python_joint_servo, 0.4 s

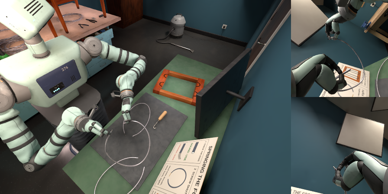R joints 33 20 -37 131 -26 -78 97, 499 -73 379, 93 23 -30, 36 -32 88, 0, tips 15 32 91, 16 43 92, 6 38 52. L joints 47 52 -43 129 42 -53 47, 475 46 272, 49 -33 -81, -49 66 -56, 0, tips 15 -31 91, 16 -44 93, 6 -38 52. Torso joints 262. Base. Camera 720 -182 834, -37 54 -76, 82 58 1
right.servo_j([0.574, 0.341, -0.645, 2.285, -0.457, -1.357, 1.691])
right.gripper.move(0.000)
right.move_thumb(0.015, 0.032, 0.091)
right.move_index(0.016, 0.043, 0.092)
right.move_middle(0.006, 0.038, 0.052)
left.servo_j([0.815, 0.904, -0.744, 2.256, 0.726, -0.929, 0.822])
left.gripper.move(0.000)
left.move_thumb(0.015, -0.031, 0.091)
left.move_index(0.016, -0.044, 0.093)
left.move_middle(0.006, -0.038, 0.052)
torso.move(0.262)
base.move(0.000, 0.000, 0.000)

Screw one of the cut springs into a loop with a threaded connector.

right.servo_j([0.562, 0.348, -0.669, 2.256, -0.570, -1.337, 1.735])
right.move_thumb(0.014, 0.043, 0.086)
right.move_index(0.019, 0.030, 0.082)
right.move_middle(0.006, 0.038, 0.053)
left.servo_j([0.755, 0.977, -0.786, 2.281, 0.563, -0.689, 0.573])
left.gripper.move(0.001)
left.move_thumb(0.016, -0.044, 0.084)
left.move_index(0.019, -0.030, 0.083)
left.move_middle(0.006, -0.038, 0.053)
